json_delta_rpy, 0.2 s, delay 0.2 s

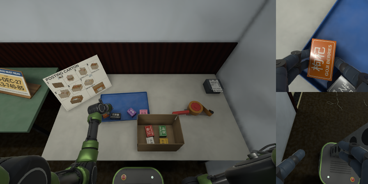R -36 -286 115, -59 2 -81, -19 97 15, 67, tips 0 -43 145, 12 41 146, -12 41 147. L 550 256 43, 21 29 -93, 56 -82 -13, 42, tips 0 30 145, 12 -30 146, -12 -29 146. Base. Head 0 55. Camera 105 -1 959, 57 0 -82, 0 -100 0

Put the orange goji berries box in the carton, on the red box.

{"left": {"position": {"x": -3.0, "y": -15.6, "z": 23.0}, "rotation": {"roll": -0.5, "pitch": 1.1, "yaw": -1.8}, "grip": 0.21}}
